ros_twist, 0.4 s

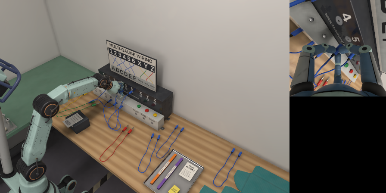R 691 -23 156, 65 0 -76, 38 -87 32, 10, tips 0 -14 132, 10 6 132, -12 7 133. Base. Camera -168 -976 1186, 58 50 -65, 64 -77 -3

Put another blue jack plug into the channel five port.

twist: {linear: {x: 0.025, y: -0.003, z: 0.005}, angular: {x: 0.00, y: 0.00, z: 0.00}}
gripper: {position: 0.000}
thumb: {thumb_x: 0.000, thumb_y: 0.000, thumb_z: 0.000}
index: {index_x: 0.000, index_y: 0.000, index_z: 0.000}
middle: {middle_x: 0.000, middle_y: 0.000, middle_z: 0.000}
cmd_vel: {linear: {x: 0.000, y: 0.000}, angular: {z: 0.000}}
